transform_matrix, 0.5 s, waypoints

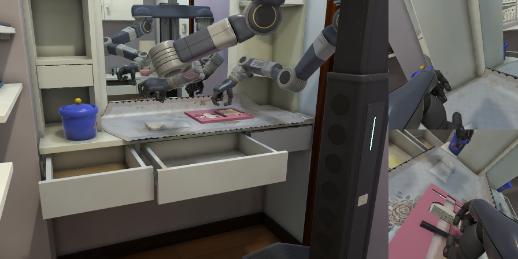R 588 -19 812, 3 9 -100, 24 97 9, 11, tips 18 28 107, 18 64 108, 7 44 68, -10 40 60, -22 40 54. L 581 352 887, 57 13 -81, -36 -85 -39, 30, tips 16 -16 107, 16 -77 108, 6 -44 74, -10 -40 66, -21 -39 60. Base. Camera -703 921 1143, 82 -50 -27, -52 -85 0
right matrix: -0.969 0.245 0.025 0.588 0.246 0.965 0.091 -0.019 -0.002 0.094 -0.996 0.812; gripper: 0.011; thumb: 0.018 0.028 0.107; index: 0.018 0.064 0.108; middle: 0.007 0.044 0.068; ring: -0.010 0.040 0.060; little: -0.022 0.040 0.054
left matrix: 0.738 -0.360 0.571 0.581 -0.512 -0.850 0.127 0.352 0.439 -0.386 -0.811 0.887; gripper: 0.030; thumb: 0.016 -0.016 0.107; index: 0.016 -0.077 0.108; middle: 0.006 -0.044 0.074; ring: -0.010 -0.040 0.066; little: -0.021 -0.039 0.060
base: 0.000 0.000 0.000

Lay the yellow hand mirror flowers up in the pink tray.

right matrix: -0.717 0.633 0.292 0.548 0.669 0.742 0.037 -0.116 -0.193 0.222 -0.956 0.919; gripper: 0.010; thumb: 0.017 0.029 0.107; index: 0.017 0.064 0.108; middle: 0.006 0.044 0.074; ring: -0.010 0.041 0.066; little: -0.021 0.040 0.059
left matrix: 0.738 -0.360 0.571 0.581 -0.512 -0.849 0.127 0.352 0.439 -0.386 -0.811 0.887; thumb: 0.016 -0.017 0.107; index: 0.016 -0.078 0.108; middle: 0.006 -0.043 0.074; ring: -0.010 -0.040 0.065
